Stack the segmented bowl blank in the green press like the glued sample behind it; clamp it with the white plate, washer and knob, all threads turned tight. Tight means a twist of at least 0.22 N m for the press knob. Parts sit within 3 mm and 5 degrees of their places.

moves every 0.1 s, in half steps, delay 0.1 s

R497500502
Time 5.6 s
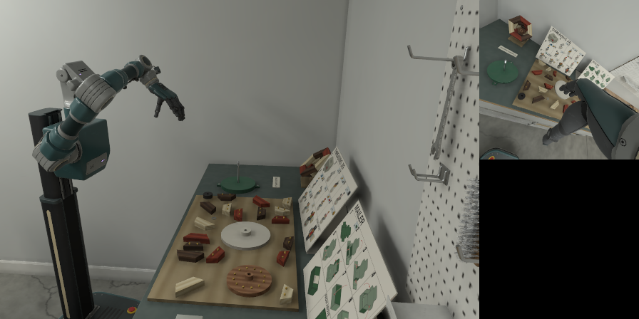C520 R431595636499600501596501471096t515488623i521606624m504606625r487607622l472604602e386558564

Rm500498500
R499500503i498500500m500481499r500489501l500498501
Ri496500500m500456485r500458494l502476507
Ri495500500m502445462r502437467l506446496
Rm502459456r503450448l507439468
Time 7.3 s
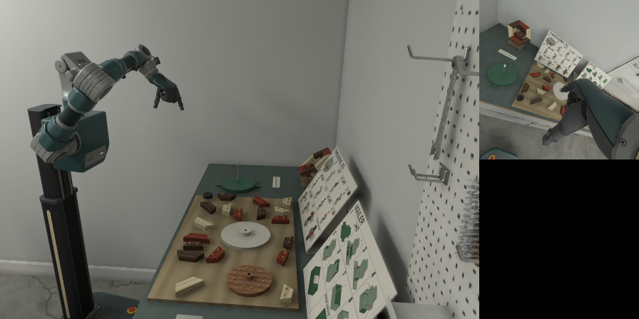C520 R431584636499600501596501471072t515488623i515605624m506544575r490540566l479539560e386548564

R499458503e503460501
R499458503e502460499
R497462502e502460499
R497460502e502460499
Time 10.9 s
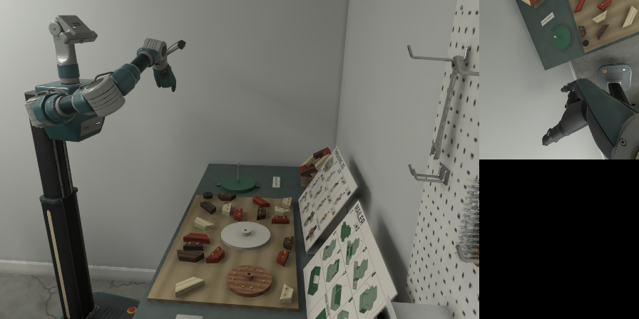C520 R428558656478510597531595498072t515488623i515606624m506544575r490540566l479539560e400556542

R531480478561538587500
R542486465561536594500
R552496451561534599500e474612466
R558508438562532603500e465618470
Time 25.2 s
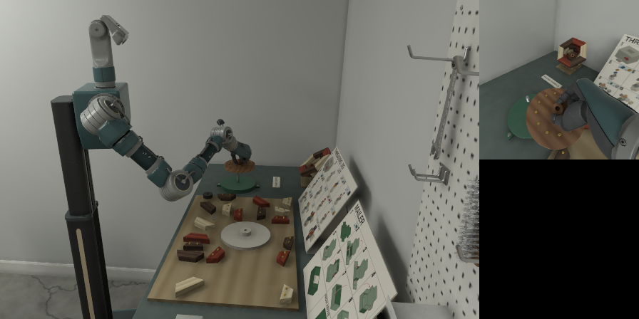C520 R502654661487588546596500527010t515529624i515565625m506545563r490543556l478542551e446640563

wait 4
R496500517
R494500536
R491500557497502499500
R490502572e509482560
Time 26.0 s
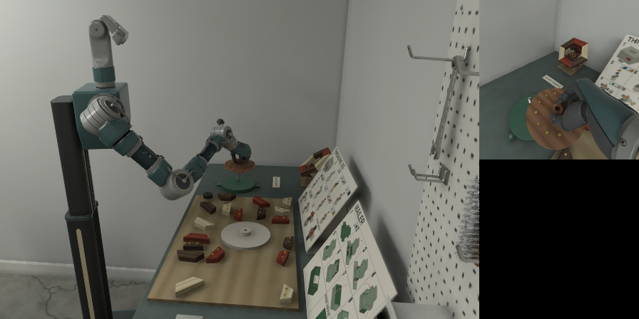C520 R502655664487588546596500527010t515529624i515565625m506545563r490543556l478542551e446639566

R489502577498502501500e520468556
R491500574499502503500e530458548
R494500558498502501500e528458537
R495500541t503514496e521466527
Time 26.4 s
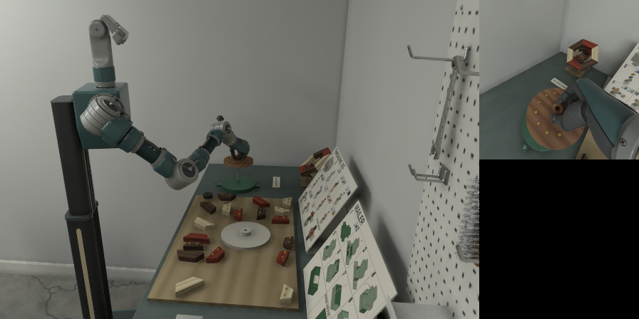C520 R500655680487589544597502526010t515529624i515565625m506545563r490543556l478542551e450633578

R495502519e515478509
R496508505e511488498
R497508499e508490495
R499506498e508490495
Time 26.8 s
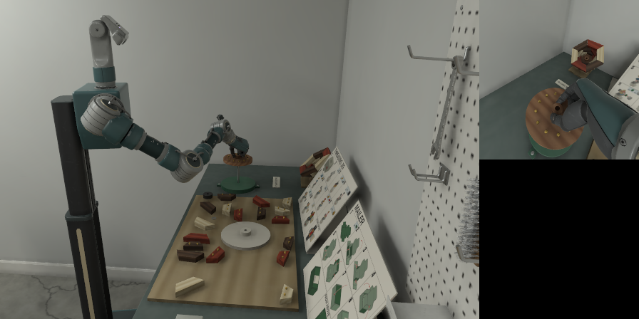C520 R500657686487589544597502525011t516529624i515565625m506545563r490543556l478542551e453628581

R499508498e508490495
R499510498t500514496e507492496
R499510498e503496498
Re502500499
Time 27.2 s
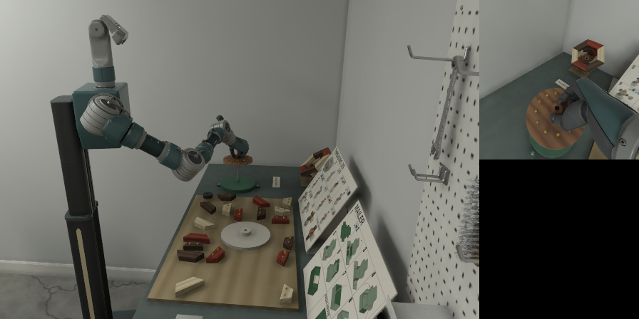C520 R500657686487589544597501525010t517529624i515564625m506545563r490543556l478542551e455626580

hold
hold
R499504498
R499500498e508488497
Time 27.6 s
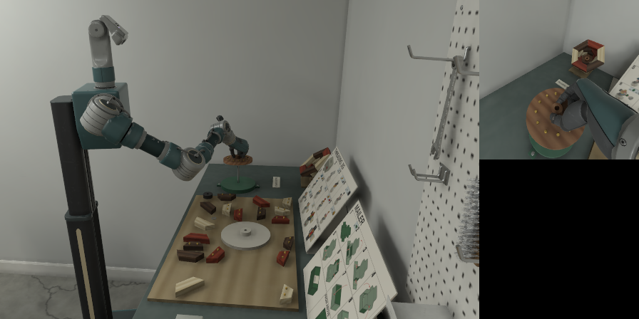C520 R500657686487589545597501525011t517529624i515564625m506545563r490543556l478542551e456626579

R499500498e513482494
Re511484495
R500502500t499515496
R499502503e509486499
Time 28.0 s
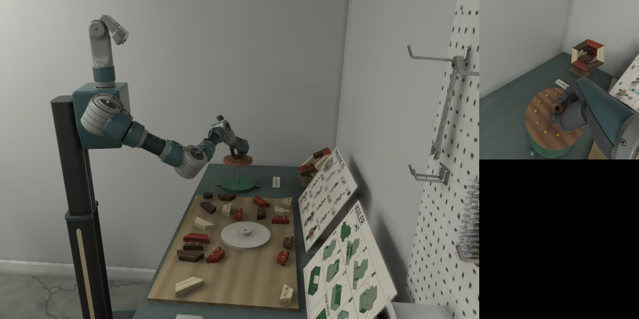C520 R500657685487589544597502525010t517529624i515564625m506545563r490543556l478542551e458623578

R497502502e511484498
R496502500e510486496
Re508488497
R493496500e510486496
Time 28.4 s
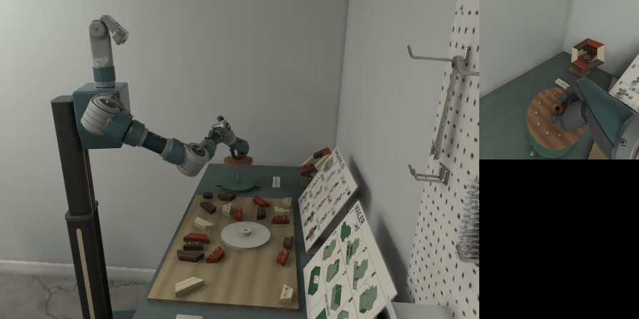C520 R500658686487589544597502525010t514530624i515565625m506545563r490543556l478542551e459620578

R494496499e508486495
R496498498e508486495
R499498498
R501498497
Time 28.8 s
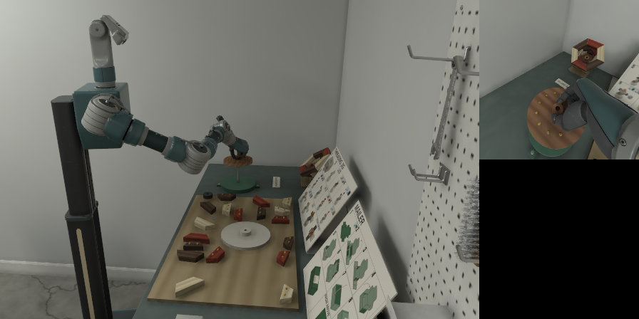C520 R500658685487589544597502525010t514530624i515565625m506545563r490543556l478542551e461617577

R500498500
R501500502
R498502504
R496504500
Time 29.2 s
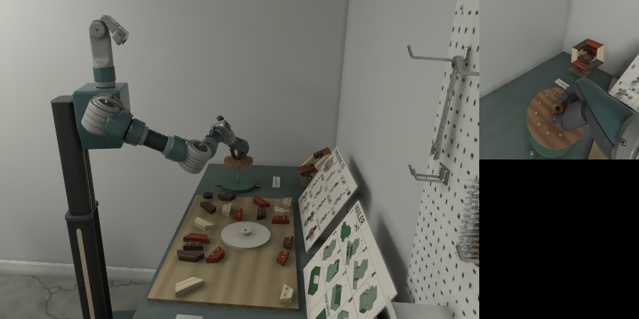C520 R500658685487589544597502525010t514530624i515565625m506545563r490543556l478542551e461617577

R496502500
hold
hold
R497512499t503514496
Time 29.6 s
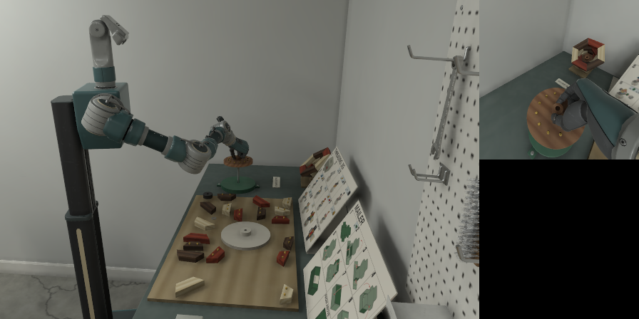C520 R500658685487589544597502525010t514530624i515565625m506545563r490543556l478542551e461617577

R497526499
R496542500e499500503
R497554502e507486503
R497562502e503492508
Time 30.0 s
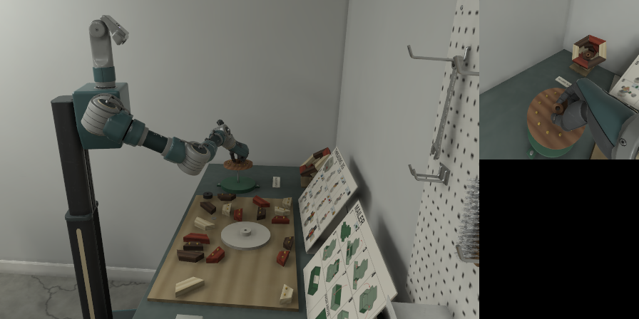C520 R500664685487589544597502525010t514530624i515565625m506545563r490543556l478542551e461618577

R497564499e492510510
R496562500e486520511
R496556500
R497538499
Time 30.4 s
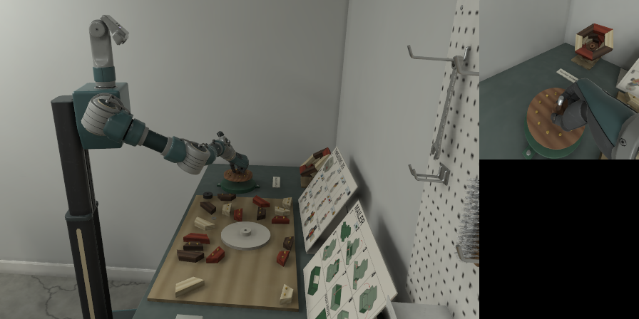C520 R500678685487589544597502525010t515530624i515565625m506545563r490543556l478542551e460620579

R497522499
R497508499
hold
hold
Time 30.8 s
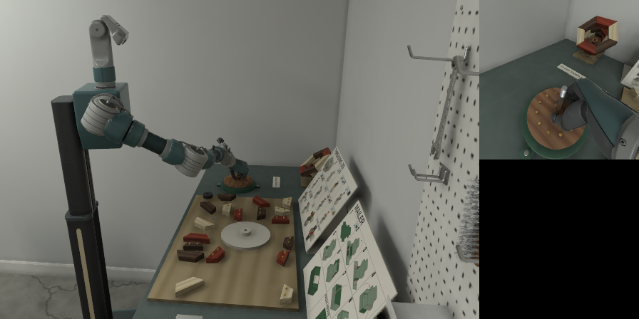C520 R500684685487589544597502525010t515530624i515565625m506545563r490543556l478542551e458622580

hold
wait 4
R498502501
R498504501500502500500
hold
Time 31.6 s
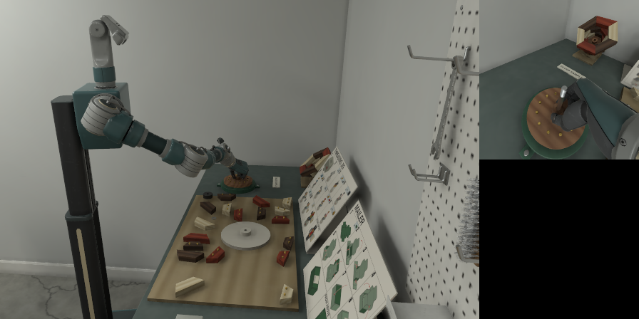C520 R500684685487589544597502525010t515530624i515565625m506545563r490543556l478542551e458622580

R497502499
R497502499
R498502501
hold
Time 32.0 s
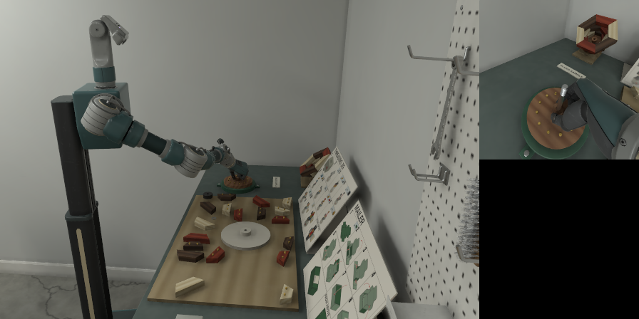C520 R500685685487589544597502524010t515530624i515565625m506545563r490543556l478542551e457623580

hold
R497502499t501510497i501490497
Rt500503499i500497499
Rt500499500i500501500
Rt500499500i500501500
Rt500498500i500501500
Rt500497500i500502500
Rt500492500i500506500m500500502r500499501l500499501
Rt500488500i500510500m500499506r500497503l500500503
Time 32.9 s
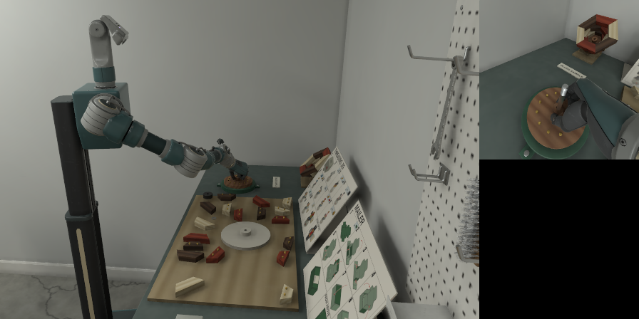C520 R500685685487589544597502524013t515528624i515567625m506545563r490543556l478542551e457623581

R498500501t500488500i500511500m500498507r500498506l501498505
Rt499490500i500510500m500499507l500499503
R499498498t500496500m500500505r500500503l501498505
R499488491500498500500t500501500i500501500m500500504r500500505l501499504
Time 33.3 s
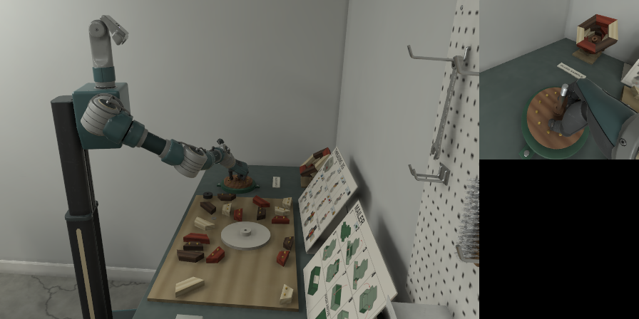C520 R500685685488589544597502524030t515516624i515578625m506543570r490540561l478540555e457623581

R502476480500496500500t500506500i500496500r500500504
R499466461500492500500t501511499i501490500m500500499r500500501l500501500
R493466439500486500500t500501500i500499500m500500501r500500501l500500501e526478428
R485476420499482498500t500500501i500499500e523476408
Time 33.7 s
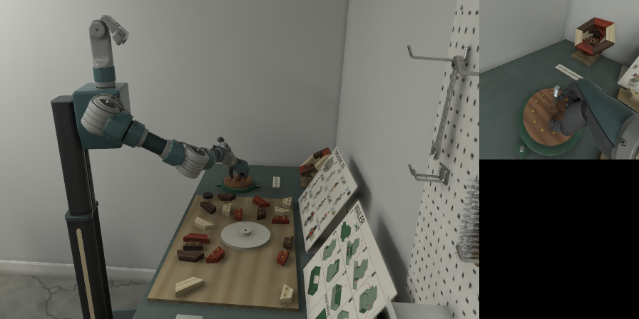C520 R500681681486589544596502527025t515520624i515576625m506543573r490540565l479539559e459621574

R477488406497478499500t499496501e515478399
R474496401497476499500e508476396
R472498402497474499500t500499500
R472500402497472499500
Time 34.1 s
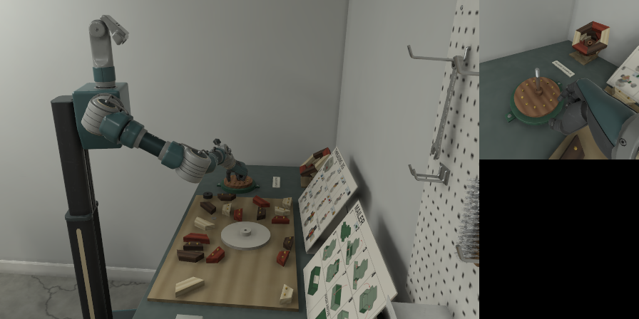C520 R496677661481590540591501541026t515519625i515575625m506543574r490540566l479539560e463617553

R472500402500470500500
R472500402499470498500e497444415
R472500402497470499500
R473500404497468499500
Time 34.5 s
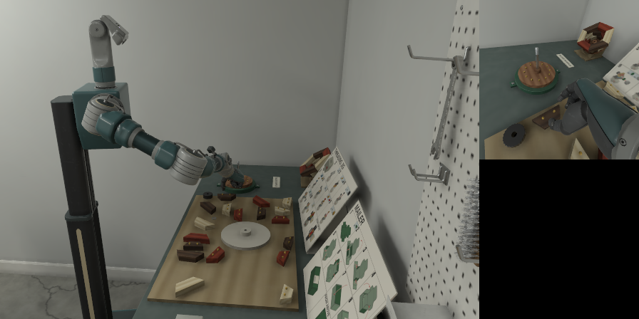C520 R489677639474590534580501560026t515518625i515575625m506543574r490540566l479539560e461608532

R473500404497468499500
R472500402496468498500
R472500402498468497500
R473498404499468498500
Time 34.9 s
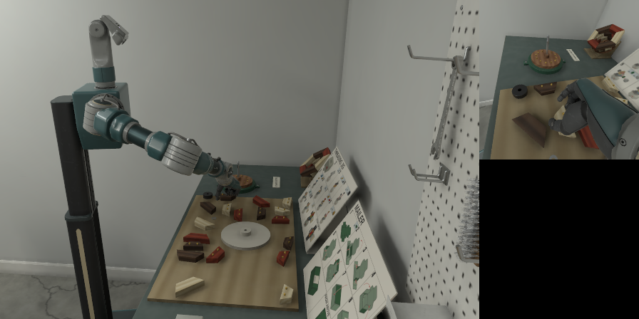C520 R483677617468591526564501576026t515518625i515575625m506543574r490540566l479539560e459595518

R472498402499468498500
R470500403499468498500
R471500405499468498500
R473500404499470498500e454494456
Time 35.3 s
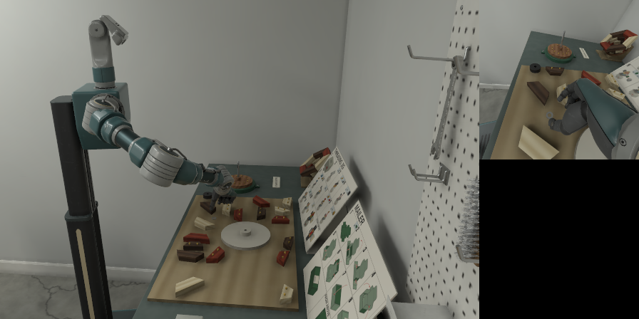C520 R477677595464592518545500589026t515518625i515575625m506543574r490540566l479539560e446597503

R473500404499472498500
R473500404498472497500
R472500402498472497500
R472500402499476498500
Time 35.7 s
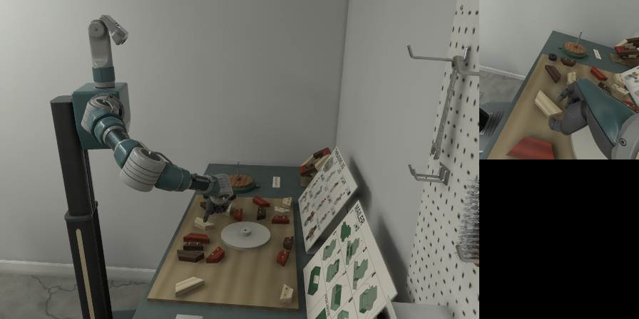C520 R471677573463592510525500597026t515518625i515575625m506543574r490540566l479539560e435596494

R471504405500480500500
R475512414498484501500e471486480
R478520431497486499500
R487524456499490498500
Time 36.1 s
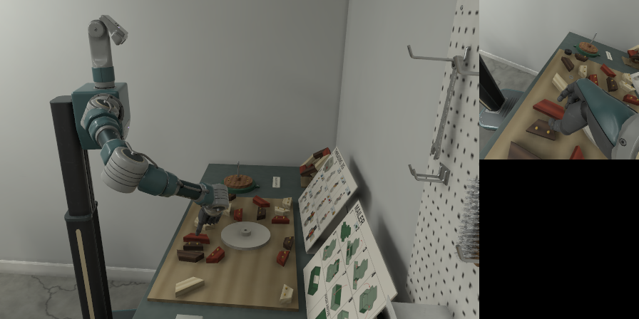C520 R465678552462593504510499600026t515518625i515575625m506543574r490540566l479539560e427593488

R490526480500494500500
R495516496498496501500
hold
hold
